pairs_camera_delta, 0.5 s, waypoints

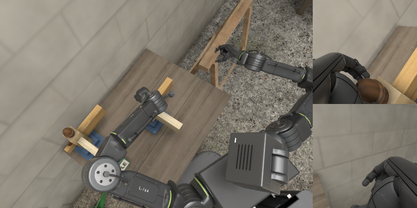R 294 -234 1051, -59 20 78, -2 -97 23, 23, tips 12 15 104, 13 64 105, 6 37 62, -8 33 55, -18 33 50. L -40 -19 953, 7 36 93, 59 74 -33, 41, tips 13 -13 104, 20 -66 105, 5 -66 106, -8 -34 55, -18 -32 50. Base. Camera 1147, -6 -36 -93

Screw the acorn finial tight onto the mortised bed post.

R: position x=+1 y=+0 z=+0 grip=+1 thumb thumb_x=+0 thumb_y=+0 thumb_z=+0 middle middle_x=+0 middle_y=+0 middle_z=+0 little little_x=+0 little_y=+0 little_z=+0 | L: position x=+0 y=-1 z=-1 rotation rx=-3.4 ry=-21.2 rz=-52.0 grip=-1 thumb thumb_x=+0 thumb_y=+0 thumb_z=+0 middle middle_x=+0 middle_y=+0 middle_z=+0 ring ring_x=+0 ring_y=+0 ring_z=+0 little little_x=+0 little_y=+0 little_z=+0 | base forward=+0 left=+0 turn_left=+0.0
